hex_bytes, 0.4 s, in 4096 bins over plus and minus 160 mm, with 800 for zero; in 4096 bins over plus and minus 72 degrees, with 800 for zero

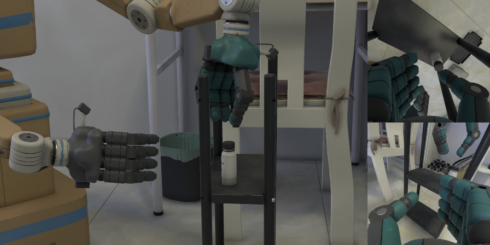R -113 440 1375, 92 17 36, 38 -17 -91, 46, tips 0 -37 180, 43 34 184, 14 34 184, -14 34 184, -43 34 184. L 93 346 1386, -12 99 -11, 41 -6 -91, 45, tips 0 37 180, 43 -33 184, 14 -33 184, -14 -33 184, -43 -33 184. Camera 862, -1 25 97, 100 3 0

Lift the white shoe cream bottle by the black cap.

80F80B8027FE8017F9B598008008008008008008008008008008008008008008007FA7FD7F4800800800B6E800800800800800800800800800800800800800800800
